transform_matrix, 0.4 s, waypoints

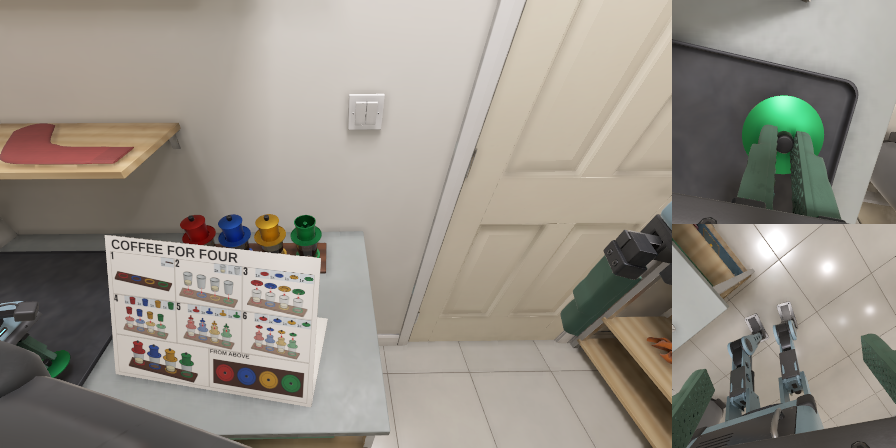R 299 -197 414, 0 0 -100, -14 -99 0, 110. L 217 639 68, 4 -16 -99, -96 -27 0, 12. Base. Head 15 40. Camera 137 22 618, 74 20 -64, 26 -97 0
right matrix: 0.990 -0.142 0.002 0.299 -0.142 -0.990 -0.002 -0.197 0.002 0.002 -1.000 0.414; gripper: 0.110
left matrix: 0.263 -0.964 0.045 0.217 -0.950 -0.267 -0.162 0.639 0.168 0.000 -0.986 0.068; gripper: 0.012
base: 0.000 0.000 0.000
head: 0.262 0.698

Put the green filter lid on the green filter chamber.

right matrix: 0.990 -0.142 0.002 0.300 -0.142 -0.990 -0.001 -0.198 0.002 0.001 -1.000 0.414
left matrix: 0.224 -0.974 0.042 0.271 -0.960 -0.228 -0.166 0.568 0.171 -0.004 -0.985 0.182; gripper: 0.000
head: 0.259 0.698
